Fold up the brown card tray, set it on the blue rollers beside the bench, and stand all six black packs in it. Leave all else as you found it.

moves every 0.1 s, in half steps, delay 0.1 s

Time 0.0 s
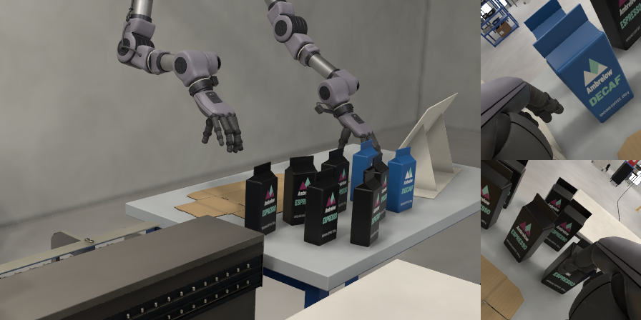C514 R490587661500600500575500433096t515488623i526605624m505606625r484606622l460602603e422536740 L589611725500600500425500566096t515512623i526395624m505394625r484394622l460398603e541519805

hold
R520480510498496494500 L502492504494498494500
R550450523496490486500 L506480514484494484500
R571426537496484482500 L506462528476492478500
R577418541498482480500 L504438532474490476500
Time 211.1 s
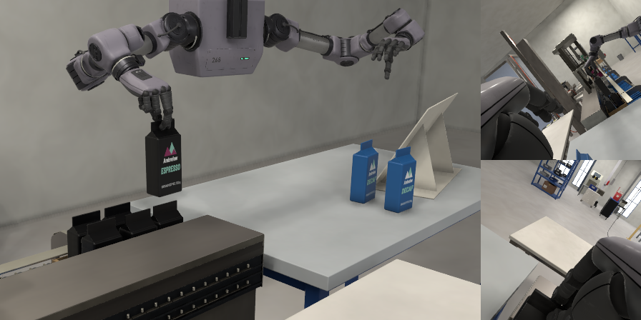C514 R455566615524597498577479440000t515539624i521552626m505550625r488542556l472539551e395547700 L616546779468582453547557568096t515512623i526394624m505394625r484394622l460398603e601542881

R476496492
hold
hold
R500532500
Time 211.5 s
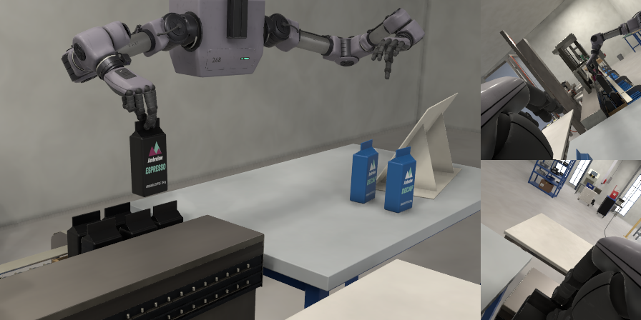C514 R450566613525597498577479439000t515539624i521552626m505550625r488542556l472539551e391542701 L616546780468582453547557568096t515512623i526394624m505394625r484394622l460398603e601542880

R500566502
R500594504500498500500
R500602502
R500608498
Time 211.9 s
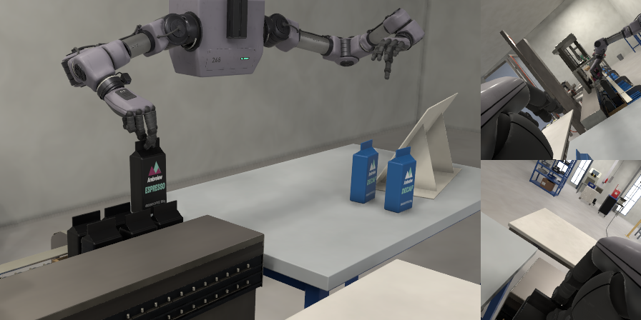C514 R450580613524597498577480440000t515539624i521552626m505550625r488542556l472539551e390545703 L615546779468582453547557568096t515512623i526394624m505394625r484394622l460398603e601543880

R500604498
R500606500
R500600500i498478489m500484490r500501500l500501499
R500572500
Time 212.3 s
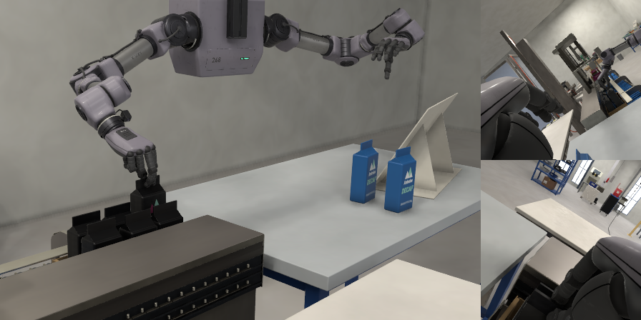C514 R450603613525597498577479440000t515539624i521552626m505550625r488542556l472539551e395557705 L616546779468582453547557568096t515512623i526394624m505394625r484394622l460398603e601543880

R500542500
R498516498
R500510498
hold
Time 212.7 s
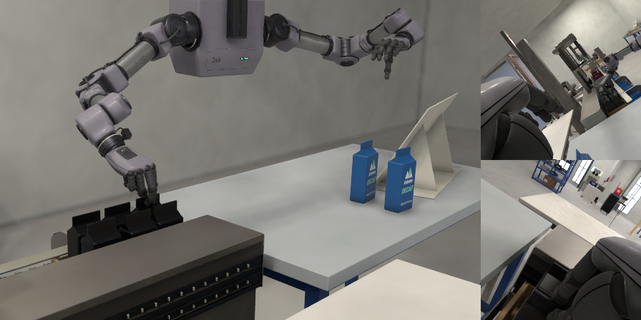C514 R450612613524597498577479440000t515539624i521552626m505550625r488543556l472540550e399563706 L615546779468582453547557568096t515512623i526394624m505394625r484394622l460398603e601542880

R500502498t504527487i499483492m500488493
R498500500t501510497i500494498m500496498
Rt500499500i500501500m500501500
hold
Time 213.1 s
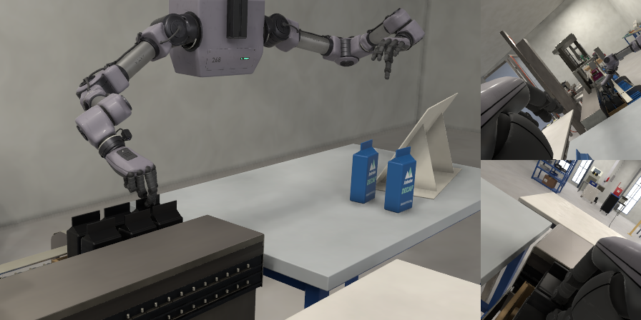C514 R450612613524597498577479440000t515538624i521552626m505551625r488543556l472540550e400564705 L616546779468582453547557568096t515512623i526394624m505394625r484394622l460398603e601542880

hold
Rt500500499i500500499m500501500
Rt500498500i500503500m500503500
Rt500494500i501509500m500509500r500499503l500499503
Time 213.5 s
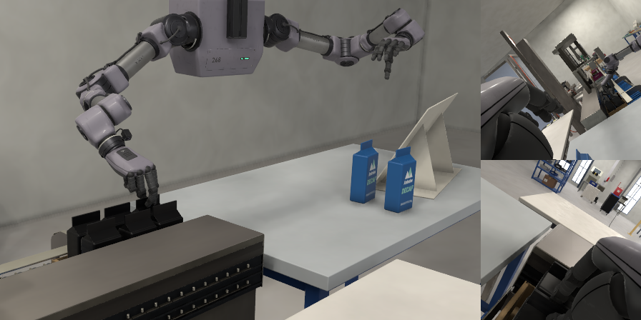C514 R450612613524597498577479440002t515536624i521554626m505553625r488543556l472540550e399564706 L616546779468582453547557568096t515512623i526394624m505394625r484394622l460398603e601543880

Rt500491500i501512499m500510500r500499505l501498505
Rt500494500i501507499r500499505l501497506
Rt500499500r500499505l500499505
Ri500499500r500499505l500500504
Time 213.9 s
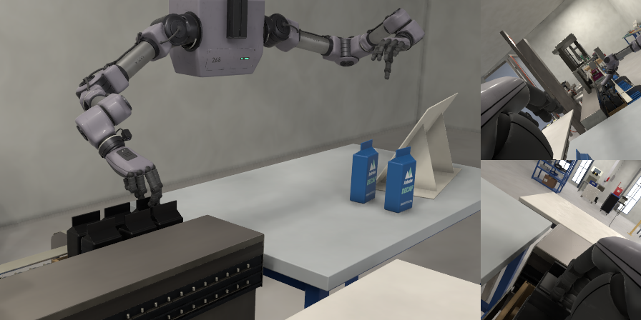C514 R450612613524597498577479440020t515529624i522564625m505563625r488542561l473537556e399564706 L616546779468582453547557568096t515512623i526394624m505394625r484394622l460398603e601543880

Rr500499504
hold
hold
R500470500t500495500i500505500m500505500
R500440500t500493500i501507500m500507500
